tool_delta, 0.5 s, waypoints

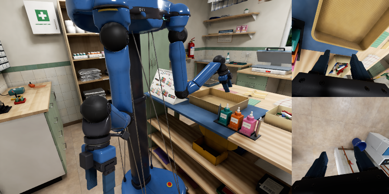R -148 374 275, -2 95 -32, 80 -18 -57, 69. L 580 348 983, 44 90 4, 62 -34 71, 54. Base. Camera 555, -2 36 93, 100 5 0

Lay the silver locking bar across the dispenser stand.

R500500500 L642637506486517442500 B500500500
